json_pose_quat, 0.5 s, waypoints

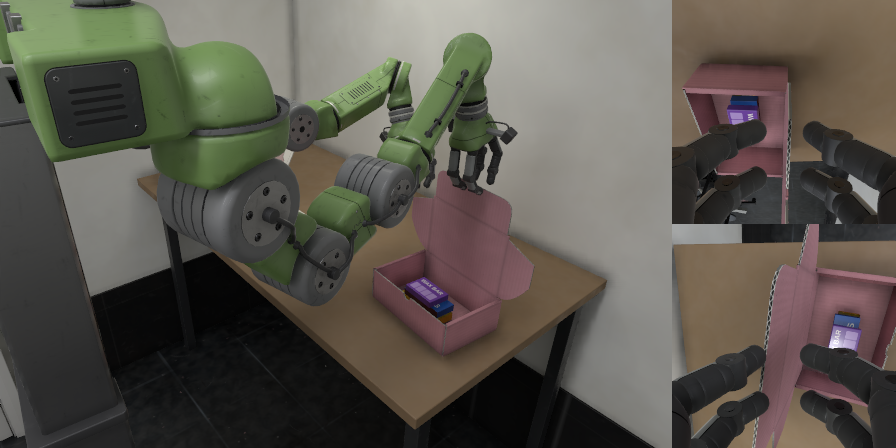R 666 -30 1104, 26 -1 -97, -96 -15 -25, 22, tips 18 -19 147, 18 19 146, -18 19 147, -18 -19 147. L 687 171 1015, -2 -41 -91, 100 -1 -2, 24, tips 18 20 147, 18 -20 146, -18 -20 146, -18 20 146. Base. Camera -99 -679 1541, 48 73 -49, 83 -55 0
{"right": {"position": [0.666, -0.030, 1.104], "rotation": [0.079, -0.752, 0.646, -0.102], "gripper": 0.022, "thumb": [0.018, -0.019, 0.147], "index": [0.018, 0.019, 0.146], "middle": [-0.018, 0.019, 0.147], "ring": [-0.018, -0.019, 0.147]}, "left": {"position": [0.687, 0.171, 1.015], "rotation": [0.140, 0.694, 0.690, -0.153], "gripper": 0.024, "thumb": [0.018, 0.020, 0.147], "index": [0.018, -0.020, 0.146], "middle": [-0.018, -0.020, 0.146], "ring": [-0.018, 0.020, 0.146]}, "base": [0.000, 0.000, 0.000]}

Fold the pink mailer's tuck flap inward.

{"right": {"position": [0.685, -0.020, 1.108], "rotation": [0.091, -0.697, 0.705, -0.092]}, "left": {"position": [0.687, 0.170, 1.015], "rotation": [0.139, 0.694, 0.690, -0.153], "index": [0.018, -0.019, 0.146], "middle": [-0.018, -0.020, 0.147], "ring": [-0.018, 0.019, 0.146]}}
